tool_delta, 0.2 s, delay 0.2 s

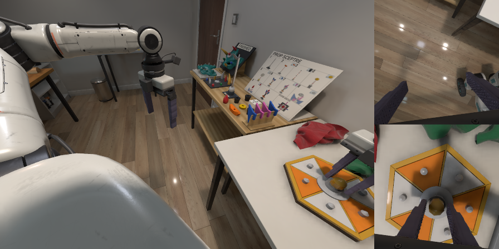R 480 409 206, 0 100 0, 30 0 -95, 45. L -102 316 425, 0 100 0, 74 0 -67, 128. Base. Camera 468, 0 64 77, 100 0 0

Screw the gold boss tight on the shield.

R500500500500500499460 B500500500
